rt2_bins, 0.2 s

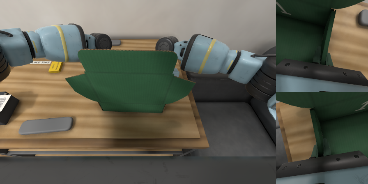R 486 -106 841, -41 1 -91, 4 100 0, 9. L 510 148 840, -43 1 -90, 3 100 0, 10. Base. Head 0 55. Camera 186 0 1291, 58 0 -82, 0 -100 0

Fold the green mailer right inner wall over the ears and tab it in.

0 128 127 133 128 128 128 176 128 128 135 128 127 129 177 128 128 128 128 128
